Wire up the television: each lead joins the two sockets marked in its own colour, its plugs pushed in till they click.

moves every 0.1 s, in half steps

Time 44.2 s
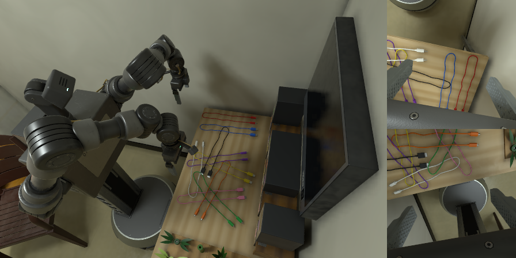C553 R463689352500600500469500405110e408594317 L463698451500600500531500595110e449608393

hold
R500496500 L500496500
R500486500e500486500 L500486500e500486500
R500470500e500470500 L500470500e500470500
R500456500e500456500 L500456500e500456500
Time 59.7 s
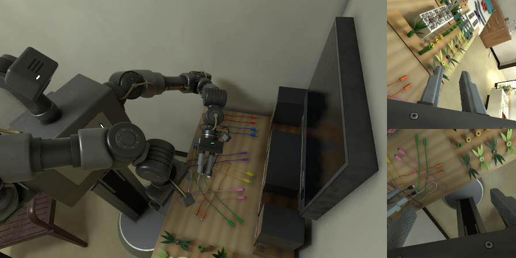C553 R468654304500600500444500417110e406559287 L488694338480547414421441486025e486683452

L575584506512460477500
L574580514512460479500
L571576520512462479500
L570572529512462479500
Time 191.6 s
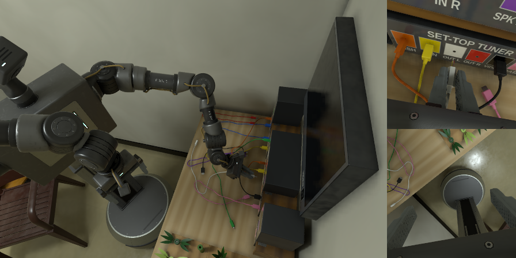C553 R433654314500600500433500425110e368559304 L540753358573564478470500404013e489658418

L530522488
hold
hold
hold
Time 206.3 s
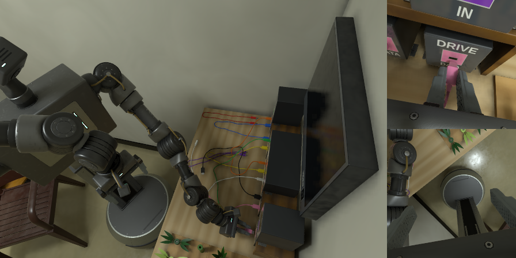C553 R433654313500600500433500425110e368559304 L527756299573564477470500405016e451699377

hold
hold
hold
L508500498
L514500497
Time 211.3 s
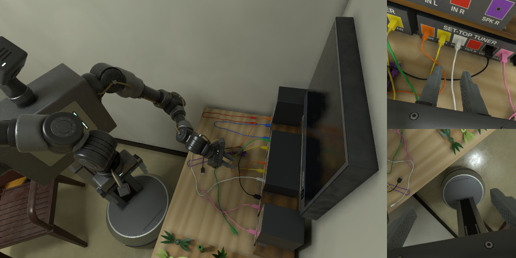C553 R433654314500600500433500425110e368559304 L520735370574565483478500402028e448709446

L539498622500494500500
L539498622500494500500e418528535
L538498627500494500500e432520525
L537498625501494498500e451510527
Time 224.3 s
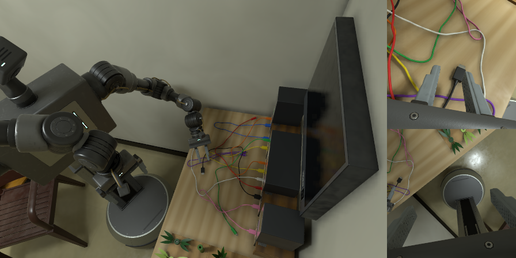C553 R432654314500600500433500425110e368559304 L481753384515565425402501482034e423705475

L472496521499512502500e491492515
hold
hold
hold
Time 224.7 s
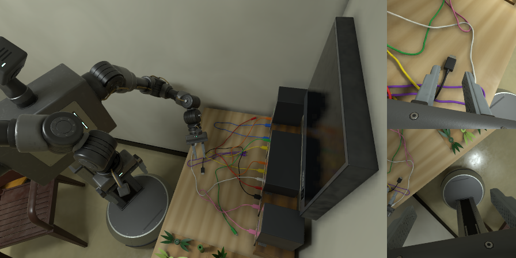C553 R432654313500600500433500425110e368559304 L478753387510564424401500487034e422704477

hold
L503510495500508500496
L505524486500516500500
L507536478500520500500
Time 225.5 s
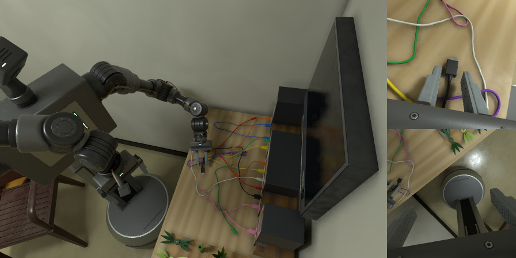C553 R433654313500600500433500425110e368559304 L479763380498564423400500503030e432706469

L499524469
L499514480
hold
hold
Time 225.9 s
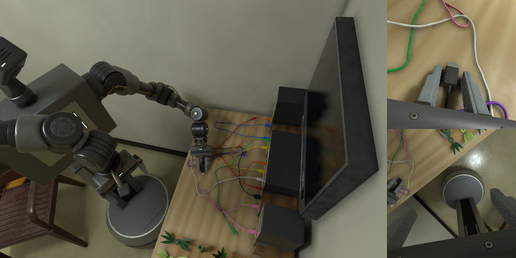C553 R432654313500600500433500425110e368559304 L479766376498564423400500503030e433708465

L500500500
hold
L500500500500500500470
hold
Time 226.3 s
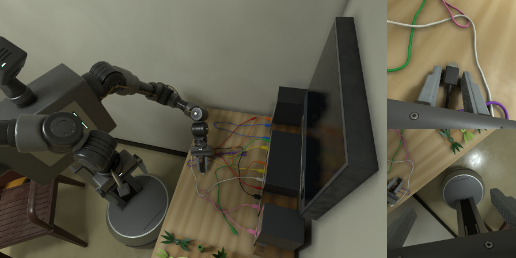C553 R432654314500600500433500425110e368559304 L479766376498564423400500503030e433708465

hold
hold
hold
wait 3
L500470500
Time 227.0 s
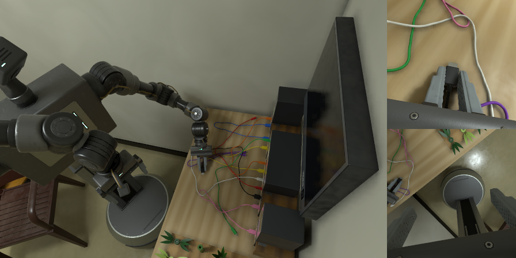C553 R432654313500600500433500425110e368559304 L479766376498564423400500503019e433708465

L501440498e505488513
L510410491502496500500e512484514
L518398481500490502500e520486507
L539394466500480500500
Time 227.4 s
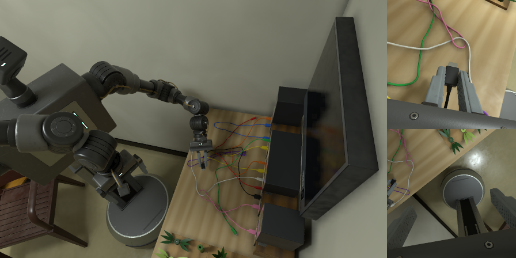C553 R432654314500600500433500425110e368559304 L482748374502565424400500498019e435705467

L554398453500472500500
L566400444500468500500
L568402444498466500500
L568404442498466500500e562490443
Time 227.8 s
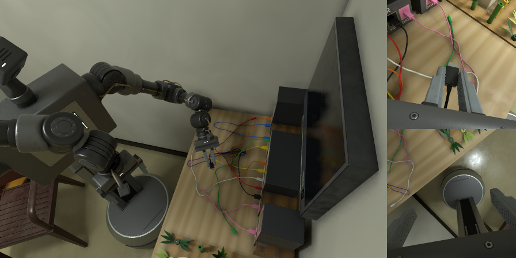C553 R433654313500600500433500425110e368559304 L493732365516565425402500479019e445703462

L566406442500464500500e569482439
L568402442500464498500e585458446
L569404446500466500500e594442448
L567404446500466500500e598426447
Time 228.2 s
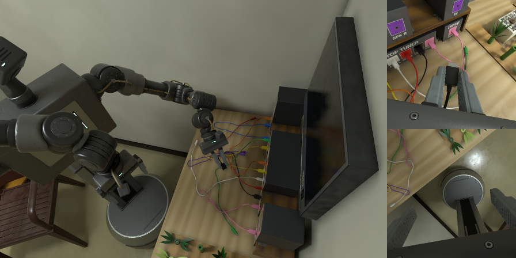C553 R432654313500600500433500425110e368559304 L507711352535564432411500455019e460696451

L567406446500466500500e599410444
L568408444500464500500e597398436
L572412443500462500500e588396424
L575422438500460500500e572402410
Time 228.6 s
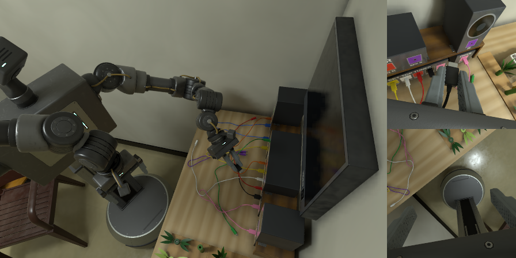C553 R433654314500600500433500425110e368560304 L519696343548565441422500437019e479678438

L580432433500458500500e559406399
L583450430500458500500e546414394
L585462429500456500500e529434386
L585468429500456498500e513452377
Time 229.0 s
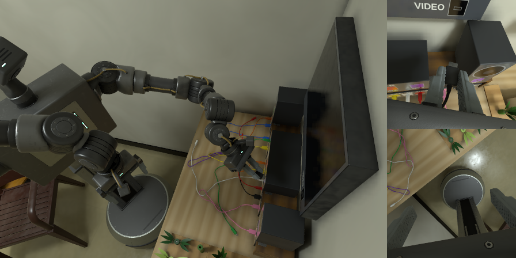C553 R432654314500600500433500425110e368559304 L536685330563565457443500418019e488662418

L583474428500458498500e500460376
L582486432500462500500e492464386
L581498438500468500500e490462403
L571512455500480500500
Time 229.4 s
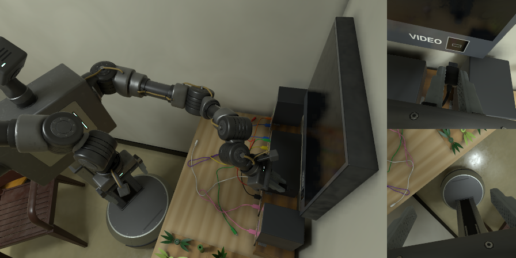C553 R432654313500600500433500425110e368559304 L554682316572565476468500405019e487654396

L557520471
L534516487
hold
L500502498
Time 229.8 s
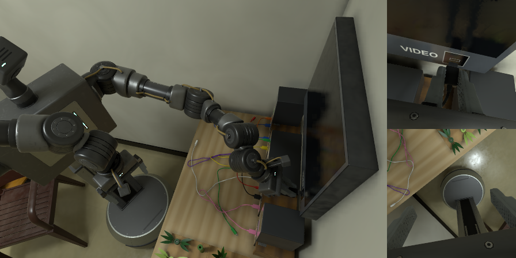C553 R433654314500600500433500425110e368559304 L560685314573565477470500405019e487651390

hold
hold
hold
hold
L500502498
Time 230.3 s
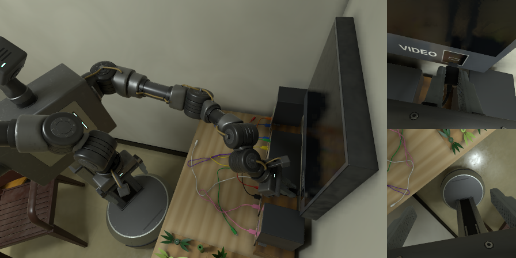C553 R433654313500600500433500425110e368559304 L560685313573565477470500405019e486651390

hold
L498500499
hold
hold
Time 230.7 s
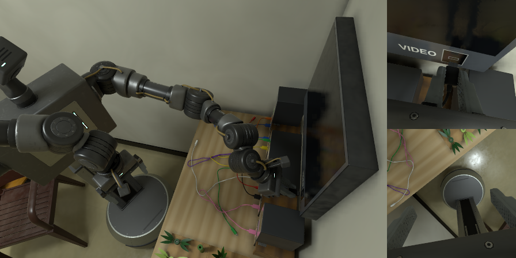C553 R432654313500600500433500425110e368559304 L560685313573565477470500405019e486651390

hold
L507498496
L513496495
L517496494
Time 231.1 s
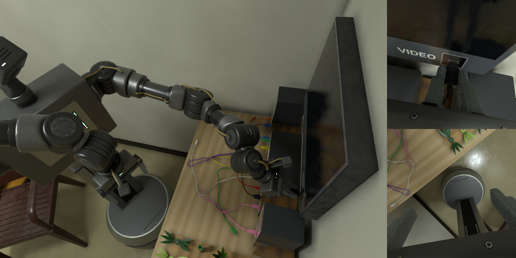C553 R433654314500600500433500425110e368559304 L562685313573565477470500405019e486650389

L517498494500500498500
L513498495
hold
hold
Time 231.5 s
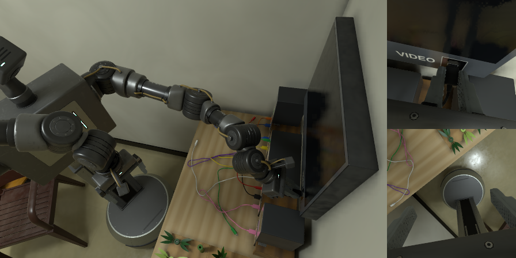C553 R432654314500600500433500425110e368559304 L563685313572565477470500405019e486649387

hold
L515498494
L521498493
L524498490
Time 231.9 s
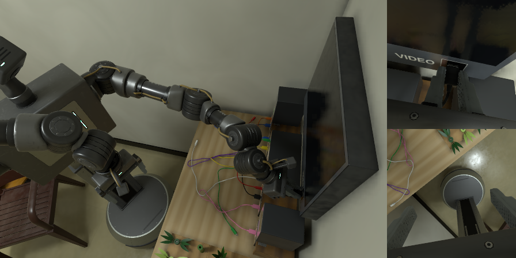C553 R432654314500600500433500425110e368559304 L564685312572565477470500405019e486648386

L526498489
hold
hold
L513498495
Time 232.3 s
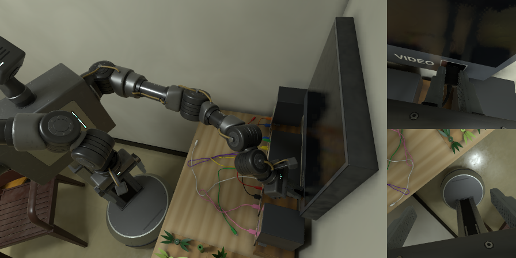C553 R431654314500600500433500425110e368559304 L564685312572566478470501405019e485647385

L505498497
L500498498
L496498499
L496498499
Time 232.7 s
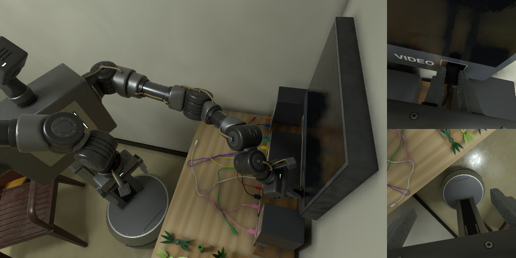C553 R433654313500600500433500425110e368559304 L564685312573565477470500405019e486649387

hold
hold
L496498499500500500510
L496498499500500500509
hold
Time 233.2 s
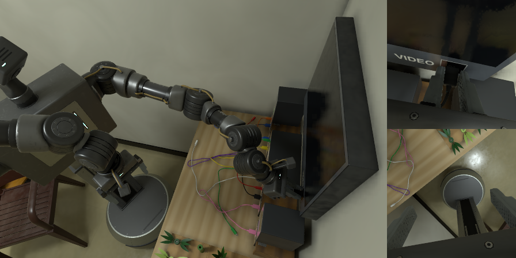C553 R433654313500600500433500425110e368559304 L564685312573564477470500405027e486649388

hold
hold
hold
L491492504
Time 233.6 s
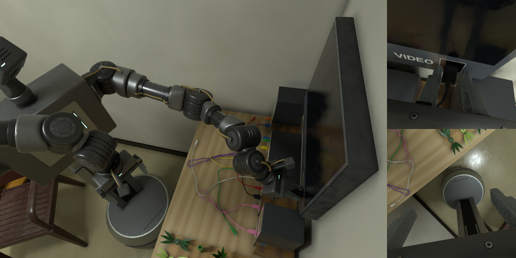C553 R432654313500600500433500425110e368559304 L563685312573564477470500405028e486649388

L471476509
L446476516
L425498523
L416532527
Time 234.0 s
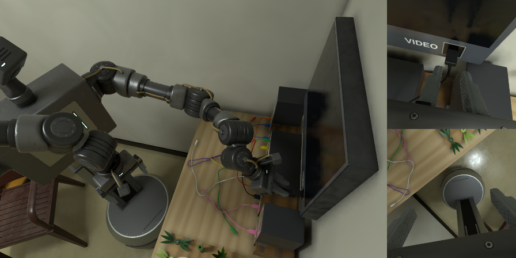C553 R432654313500600500433500425110e368559304 L552682315573564477470500405028e487652393

L417562529
L422584526
L422592526
L419592524
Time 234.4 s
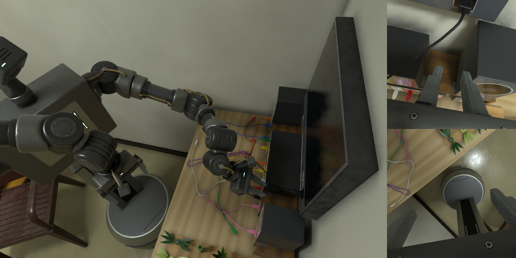C553 R433654313500600500433500425110e368559304 L539696320573564477470500405028e485666399

L419590524
L421588524
L423588523
L431580521
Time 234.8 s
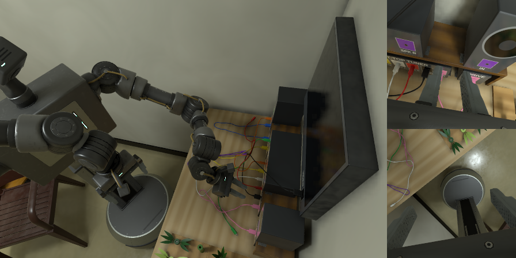C553 R432654313500600500433500425110e368559304 L522715325573564477470500405028e480678406

L443566518
L464540511
L483520504
L496504501
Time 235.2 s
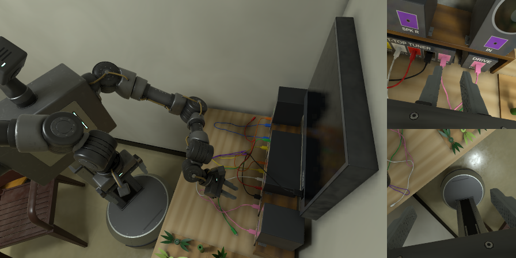C553 R432654314500600500433500425110e368559304 L515722327573564477470500405028e478683409

hold
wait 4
L500498502
hold
hold
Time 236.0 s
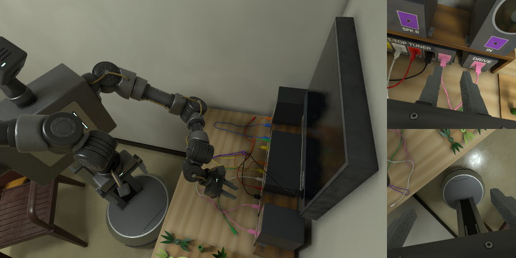C553 R432654313500600500433500425110e368559304 L516722327573564477470500405028e478683409

hold
hold
L498500500498500500500
L496500499497498503500
L492502500493498504500e503496503
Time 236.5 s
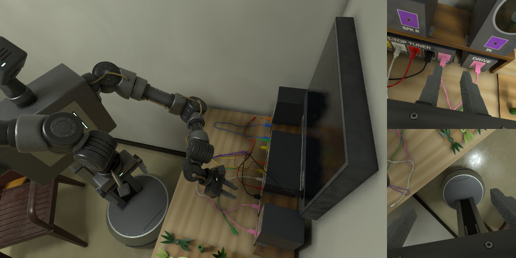C553 R432654313500600500433500425110e368559304 L515722327573565477471498404028e478683409

L488504501487498505500e509482510
L483508506484496508500e519472518
L478512512481494513500e519470520
L474520519480490517500e522468523
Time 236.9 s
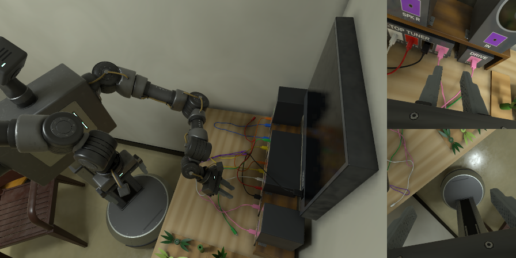C553 R432654313500600500433500425110e368559304 L512724329569566471474486404028e480679412

L470526530479488522500e521460528
L466536544480484528500e525454533
L464542561481478532500e524452537
L460548578484472535500e522450540
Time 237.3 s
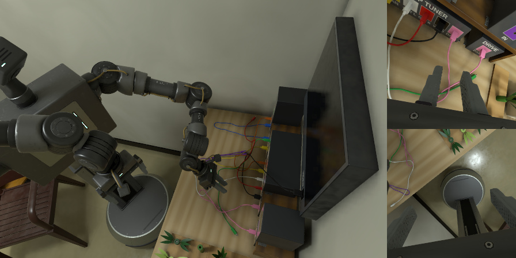C553 R432654313500600500433500425110e368559304 L505731338560574470490469405028e485671418

L456552598487466538500e517450545
L454554613490458542500e516448548
L452554630494452543500e513448550
L449550641500446541500e510452549
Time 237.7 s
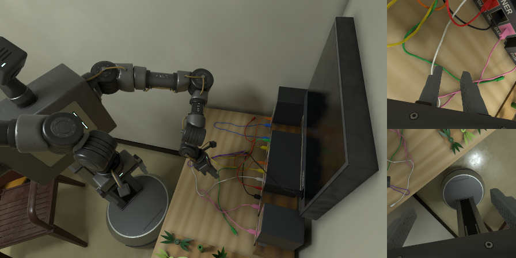C553 R432654313500600500433500425110e368559304 L497740357548585478521464409028e488661428

L444544648504442540500e506454550
L440536649507438537500e504458549
L438528647511438534500e500462548
L438518641514440530500e499464544
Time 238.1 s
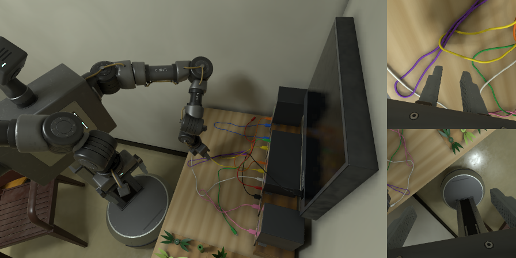C553 R433654314500600500433500425110e368559304 L486748386530595497562478425028e488653438

L440512631515442525500e496470542
L442506614513448519500e494476534
L448502596512454516500e495478530
L455500577512462514500e496482526
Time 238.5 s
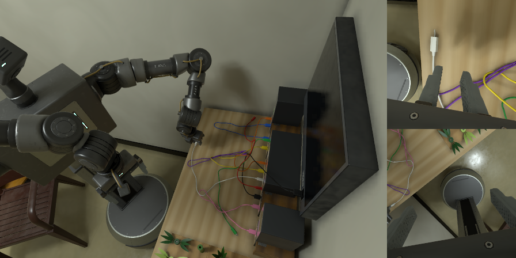C553 R432654314500600500433500425110e368559304 L474749411513598514588495453028e487648446

L467498556511472510500e498488517
L478498536508484506500e498494509
L490498517505492503500
hold
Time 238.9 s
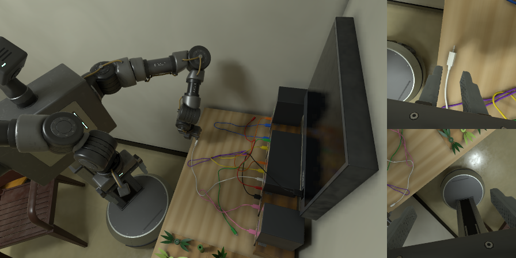C553 R432654314500600500433500425110e368560304 L470749418508598520593500463028e487646448

L500500498
hold
hold
L500518502498500500497
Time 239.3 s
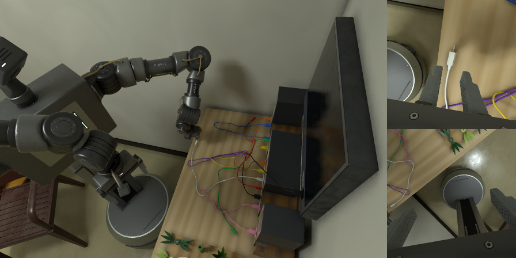C553 R432654313500600500433500425110e368559304 L470749417508598520593500463028e487646448

L503538503498502500500
L504552507
L504556507
L502552508
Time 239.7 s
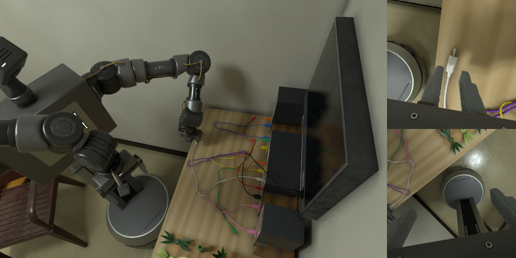C553 R433654314500600500433500425110e368559304 L470759419507598519593500462025e486651448

L504546507
L504538507
L502534508
L501520504
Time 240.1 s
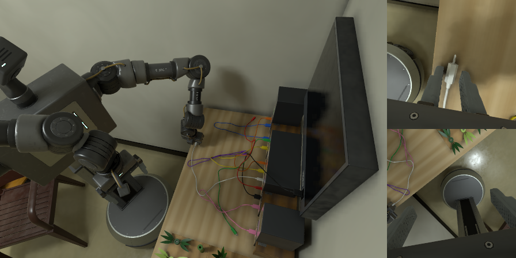C553 R432654313500600500433500425110e368559304 L471767420508598519593500462025e485656448

hold
L500500500
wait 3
L500500500500500500475
hold
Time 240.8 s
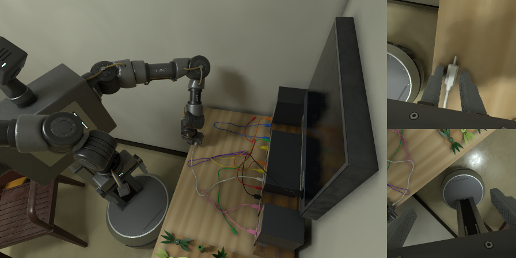C553 R432654313500600500433500425110e368559304 L471767420508598519593500462025e485656448

hold
hold
hold
hold
L500472498
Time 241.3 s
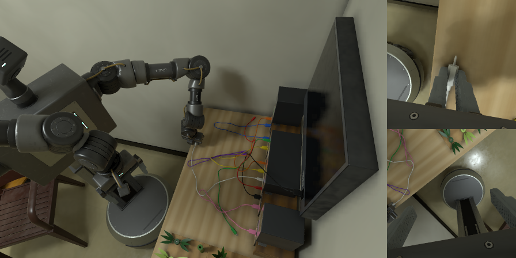C553 R432654314500600500433500425110e368559304 L471767420508598519593500462013e485656448

L502444500500502500500e503466512
L516430498500510500500e504452517
L533440500500520500500
L555464499500530500500
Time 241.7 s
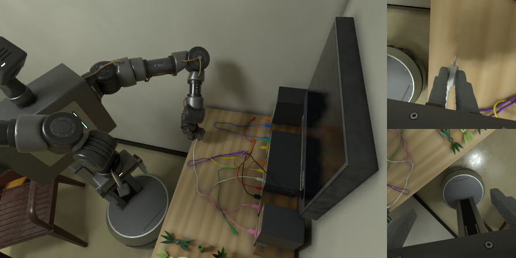C553 R432654313500600500433500425110e368559304 L475755420509598518589500454013e485649451

L572488499502538500500
L580500499502542500500
L581502496500544500500
L580502497498544499500
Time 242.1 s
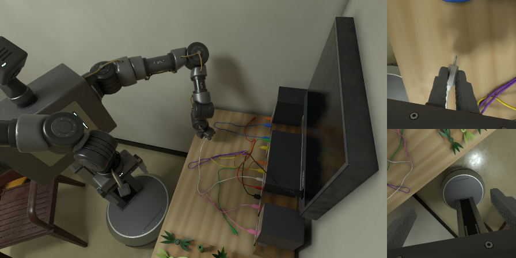C553 R433654314500600500433500425110e368559304 L491755419513598515573501431013e485646454

L578502497500542498500
L578502499500542498500
L580502497500544500500
L580502497500544500500
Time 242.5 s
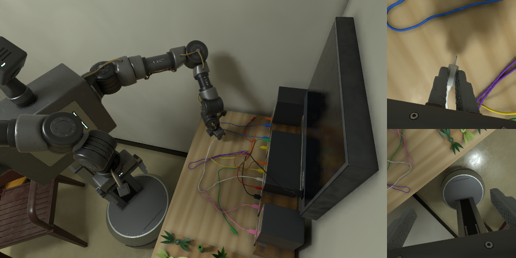C553 R432654314500600500433500425110e368559304 L506756419517598510550500413013e484645456

L579500495500544500500
L579500495500544498500e507494486
L577502495500544498500
L574506498500542498500
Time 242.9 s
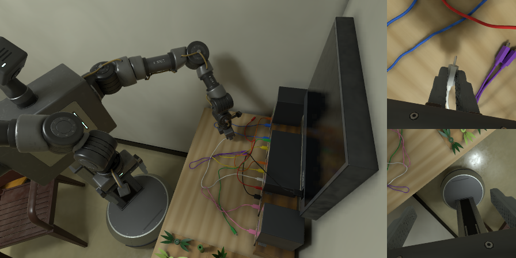C553 R432654314500600500433500425110e368560304 L520756418520598505526500404013e485644453

L567512498500538500500e504516483
L545528499500526500500
L522544499
L506550499500504498500
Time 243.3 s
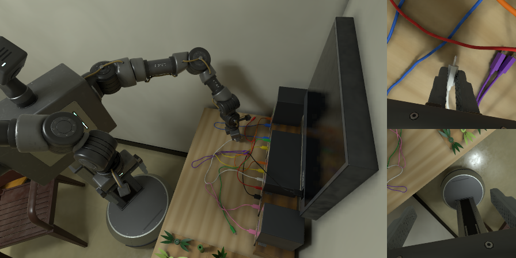C553 R433654314500600500433500425110e368559304 L529761418520598502508500400013e486648449

L500544500
L498528500
L498512500
hold
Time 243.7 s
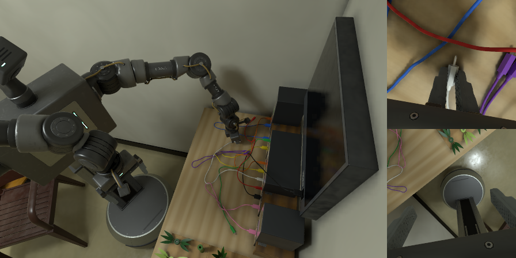C553 R432654314500600500433500425110e368559304 L529767418521598501508500400013e486652446

hold
L500498500500500500510
hold
hold
hold
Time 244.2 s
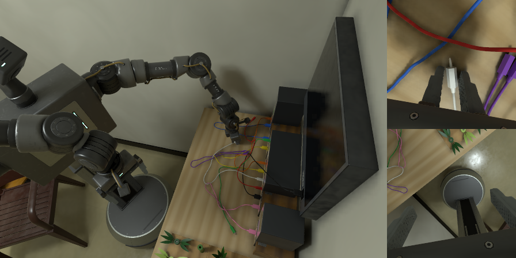C553 R433654313500600500433500425110e368559304 L529767418520598501508500400023e486652446

hold
hold
hold
hold
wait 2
